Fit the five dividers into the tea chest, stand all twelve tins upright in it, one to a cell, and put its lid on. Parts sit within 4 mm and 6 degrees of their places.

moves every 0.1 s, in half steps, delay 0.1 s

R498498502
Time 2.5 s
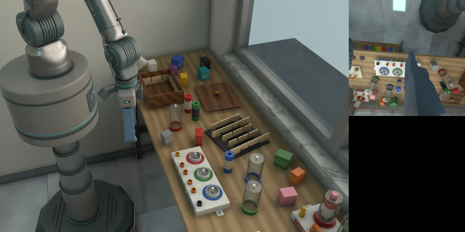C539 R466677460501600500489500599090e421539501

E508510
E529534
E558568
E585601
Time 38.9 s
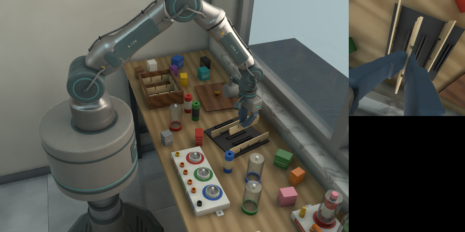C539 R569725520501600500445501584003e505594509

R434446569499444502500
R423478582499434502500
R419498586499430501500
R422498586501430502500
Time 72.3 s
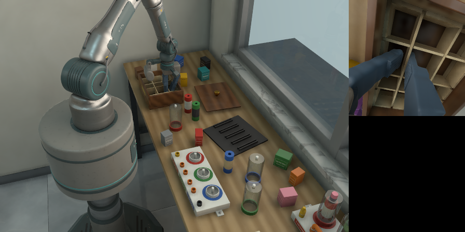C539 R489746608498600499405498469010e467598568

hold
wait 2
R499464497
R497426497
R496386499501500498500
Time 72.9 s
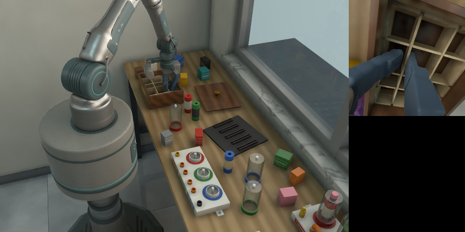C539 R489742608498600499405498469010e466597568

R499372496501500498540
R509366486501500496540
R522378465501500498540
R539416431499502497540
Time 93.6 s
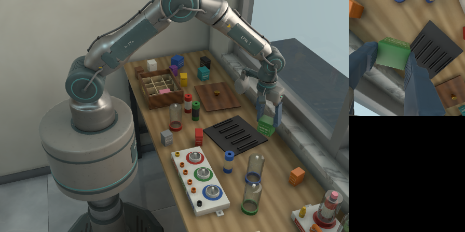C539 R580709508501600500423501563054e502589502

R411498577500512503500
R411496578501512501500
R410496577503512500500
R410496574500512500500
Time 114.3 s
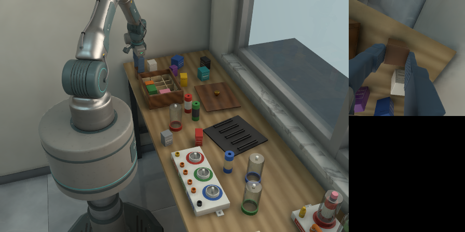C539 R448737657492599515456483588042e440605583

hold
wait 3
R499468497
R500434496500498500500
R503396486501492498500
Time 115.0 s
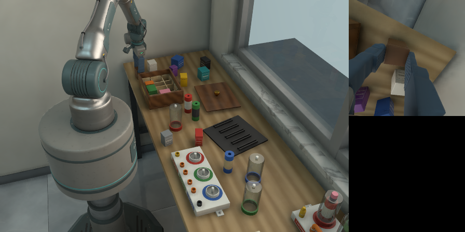C539 R448734657492599515456483588042e440601580

R506386470500484500500
R514396442500468500500
R523424417499452502500
R528458397497440501500
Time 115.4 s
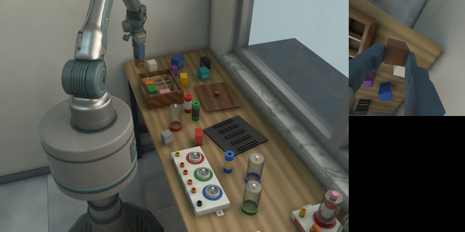C539 R450714649490598515443482580042e441586568

R531482389497436500500
R531496385497436500500
R532498387498436501500
R532498387500434500500
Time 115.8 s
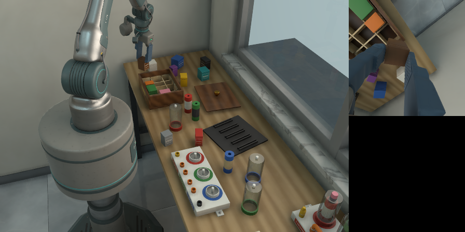C539 R456711631486598510417483553042e445580560

R533498386500434500500
R533498384497434499500
R533498386498434499500
R533500387498436500500
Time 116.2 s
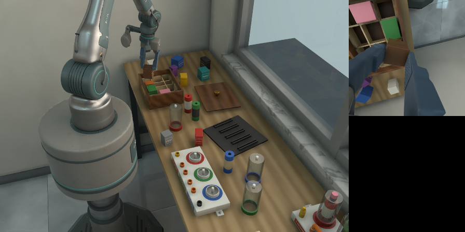C539 R463711605483598502402483505042e450572549

R532504394498440500500
R523520424498458500500
R511536459498476500500
R502532486
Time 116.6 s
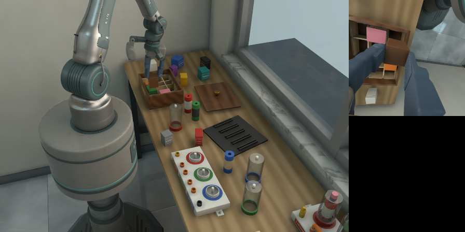C539 R469713587483598496406483471042e453572545

hold
R499498496501500498500
hold
hold
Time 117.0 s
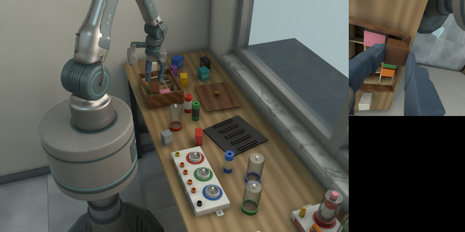C539 R469716587484599495407483469042e454572546

R498520499
R498542499
R498552499
R498546499
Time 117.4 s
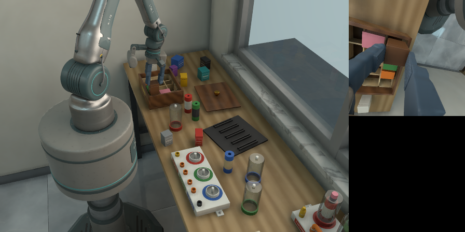C539 R469721587484598495407483469042e456575549

R497540497
R499536497500500500510
R499522497500500500507
hold
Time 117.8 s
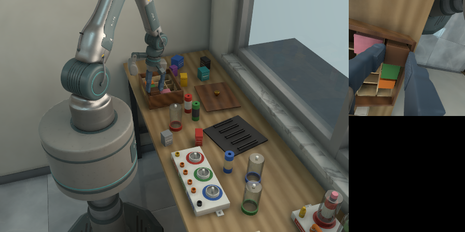C539 R469731587483598494407482469046e460581556

hold
hold
R496498499
R494498498
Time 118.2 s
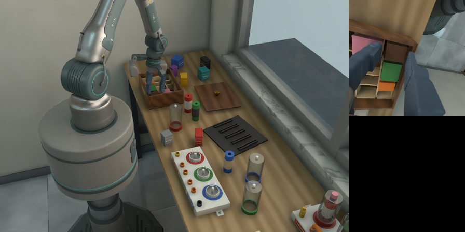C539 R469731587483598495407483469049e459581556

hold
hold
hold
R499464497
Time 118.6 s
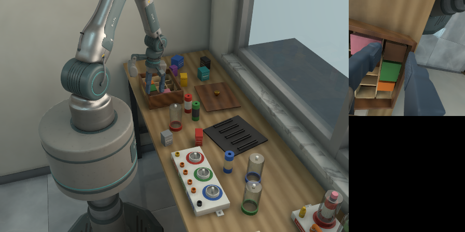C539 R468731587483598495407483469049e459581556

R497428495500500500492
R504398489501502498500
R512396477501504498500
R537422451501508496500
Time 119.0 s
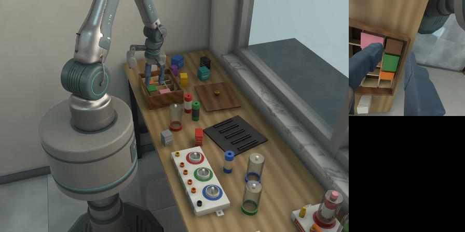C539 R469717585484599495406483470041e455574548

R557456424501510496500
R570486406500512494500
R573496402500514492500
R573498401500514492500
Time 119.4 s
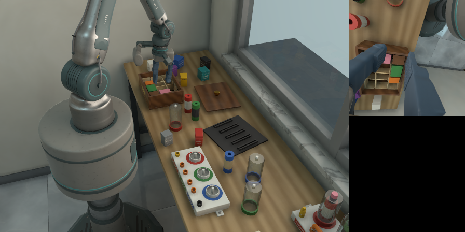C539 R480709571487599498404487476041e455566534

R573498402500514492500
R575500401500514492500
R574500401499514492500
R574500400499514492500
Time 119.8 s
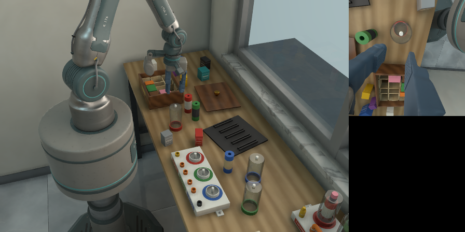C539 R497709549492600500401492487041e461564521

R575500400499514490500
R574506401499514490500
R571516405499514492500
R562546419498510492500
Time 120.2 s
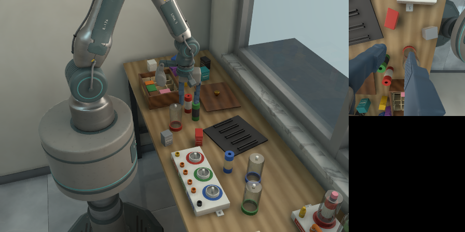C539 R510709532497600501400497496041e465564514

R548574435496508494500
R526584462
R512572484498502498500
R500542496
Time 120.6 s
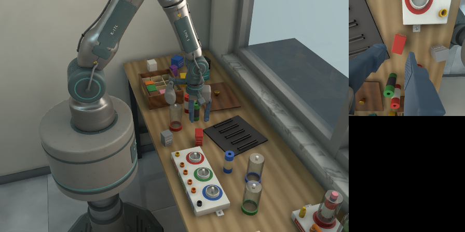C539 R519725521499600500400499501041e483573511

hold
R498500498
hold
hold
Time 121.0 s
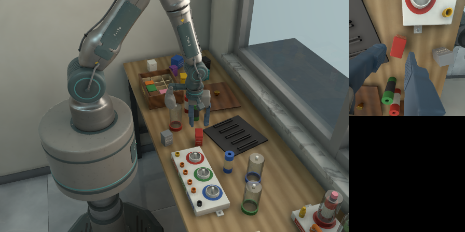C539 R519727520500600500400500501041e484574512

hold
R500516498
R502534498
R504550498
